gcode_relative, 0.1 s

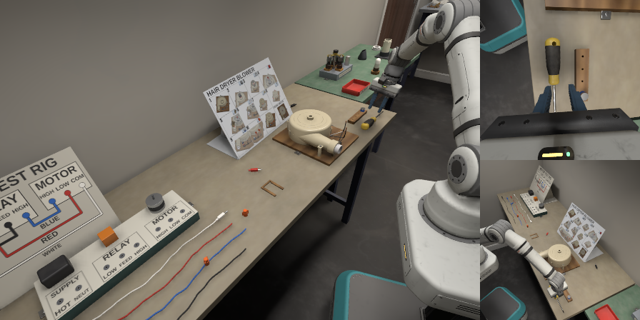R 226 -611 65, 19 11 -98, 92 -38 13, 33. Base. Camera 395 580 701, 31 -70 -64, -94 -33 -8

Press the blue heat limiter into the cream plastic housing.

G91 G1 X0.7 Y-3.1 Z0.0 A2.1 B-2.9 C-5.7 S32.6
